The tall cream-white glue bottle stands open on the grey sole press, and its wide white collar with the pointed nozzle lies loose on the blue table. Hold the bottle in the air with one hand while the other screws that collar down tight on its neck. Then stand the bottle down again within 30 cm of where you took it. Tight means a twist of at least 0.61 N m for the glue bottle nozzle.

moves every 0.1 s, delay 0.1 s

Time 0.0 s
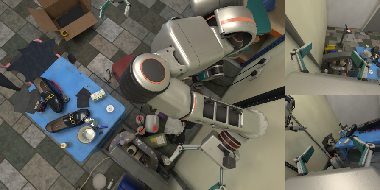C576 R454691406486507401407534515144e538711500 L534651216445552435428510569144e496586281

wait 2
L500500499499501498500
L500500499497504494500
L500500498494507489500
L500500497491510485500e491512503
L499500495489513481500
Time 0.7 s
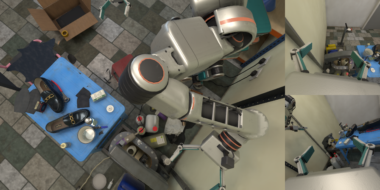C576 R454691406486507401407534515144e538711500 L535651216446554435432516571144e495587282

L499500494487516476500e487519506
L498500494485519472500e483524508
L497501494483522468500e483528509
L496501493482525465500e482533510
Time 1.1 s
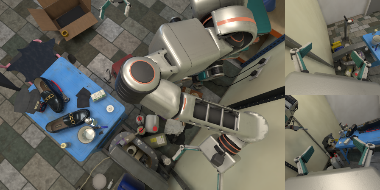C576 R454691406486507401407534515144e539711500 L534651214449558437453542577144e491594283

L495502493482528462500e483537510
L493504493482531459500e484541511
L492505494482534457500e484544512
L490507494482536456500e486547513
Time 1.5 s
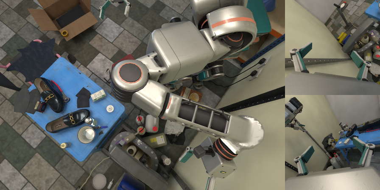C576 R454691406486507401407534515144e538711500 L533652212456566439502569573144e485606287

L489508495483538456500e488548513
L488511495485539456500e491550514
L487513496487540456500e494550514
L488514497488541456500e496550515
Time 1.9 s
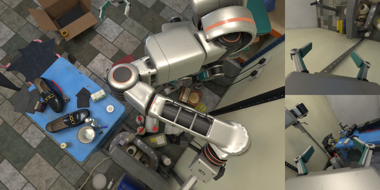C576 R454691406486507401407534515144e538711500 L529654210467574442565563543144e480622291

L488516499490541457500e498550515
L488518500492540459500e501548514
L489519501494538462500e503545514
L490519501496536465500e505542513
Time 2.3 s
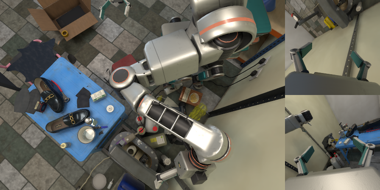C576 R454691406486507401407534515144e538711500 L525660209480581445597522497144e479639296

L491519502497534467500e507539512
L492518502499531470500e507535511
L494517502500527474500e507530510
L495515502500523478500e507525509
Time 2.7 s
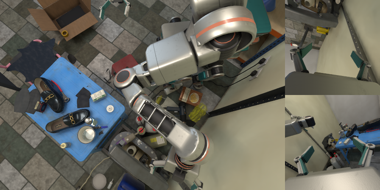C576 R454691406486507401407534515144e538711500 L522666209491585448589483457144e481653300

L496513502500519482500e506521508
L497510502501515487500
L498507502501510491500
L499504501
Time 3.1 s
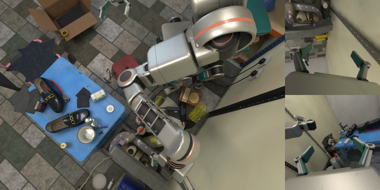C576 R454691406486507401407534515144e538711500 L520671210499586449570464438144e483660303

L499502500500502498500
hold
L500500500
hold
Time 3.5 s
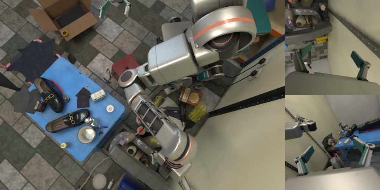C576 R454691406486507401407534515144e538711500 L520672210500586450565462434144e484662303

hold
Le504505498
Le510514494
Le516522490
Le519525487
Le520525486
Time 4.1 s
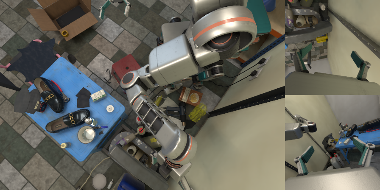C576 R454691406486507401407534515144e538711500 L520672211500586450565462435144e487666302

L499500501500502498460e518523491
L497501504499505494460e515522499
L493502508498509490460
L490504511497512486460
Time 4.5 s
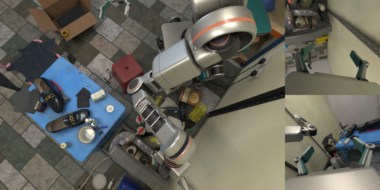C576 R454691406486507401407534515144e538711500 L520672211502586449563460434129e493674299

L489504513496514483465
L488504513495514482500
L488504514495515482500
L488504514496515482500
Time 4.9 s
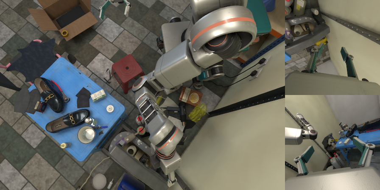C576 R454691406486507401407534515144e538711500 L516673215509583445544447428070e498683304

L488504514496515482500
L488504514496514482500
L487505514496515482500
L487506515495515482500e532526506
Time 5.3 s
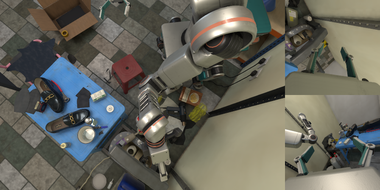C576 R454691406486507401407534515144e538711500 L512674220516577438518436425070e506692309

L486507515495516482500e535526505
L486508516495516483500e536525505
L485509518495517484500
L485510519496517484500
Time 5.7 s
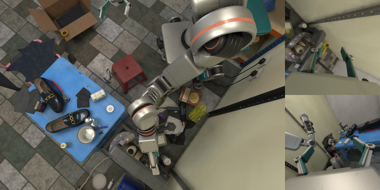C576 R454691406486507401407534515144e538711500 L507676225520569430491430429070e517701311

L484512520496518485500
L483513521496518485500
L483514522495519486500
L482516523495519487500
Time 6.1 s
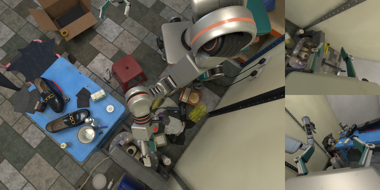C576 R454691406486507401407534515144e538711500 L502680231517561423464431437070e529708314

L482518524495519487500
L481519525496520488500
L481520526496521489500
L480521527496521489500e544506492
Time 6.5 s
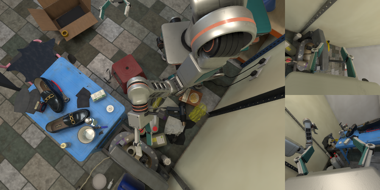C576 R454691406486507401407534515144e538711500 L496685240508554416441435452070e543713315

L480523527496521489500e543503488
L479524528497521490500e540501486
L479525528497521490500
L479525528497522490500
